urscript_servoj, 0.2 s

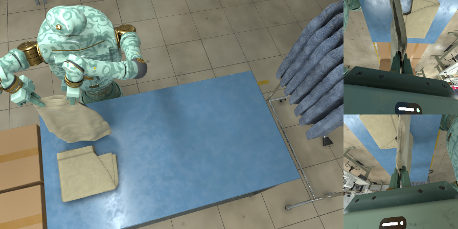R joints 124 50 -66 103 -103 122 116, 425 -182 485, 21 41 -89, -98 8 -20, 6. L joints 118 4 -59 78 148 -131 31, 440 -61 473, 12 -32 -94, 98 -12 17, 6. Torso joints 306. Base. Camera 1048 144 1497, -39 16 -91, 28 96 6
servoj([2.1578, 0.8706, -1.1583, 1.7940, -1.8055, 2.1308, 2.0240]) # right
rq_move(241) # right
servoj([2.0526, 0.0668, -1.0378, 1.3657, 2.5786, -2.2897, 0.5446]) # left
rq_move(240) # left
set_torso([0.306])
set_base([0.000, 0.000, 0.0000])

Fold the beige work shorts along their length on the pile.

servoj([2.1421, 0.8504, -1.1857, 1.7430, -1.8361, 2.1051, 1.9831]) # right
servoj([2.0122, 0.0429, -1.0083, 1.3054, 2.5149, -2.3157, 0.4941]) # left
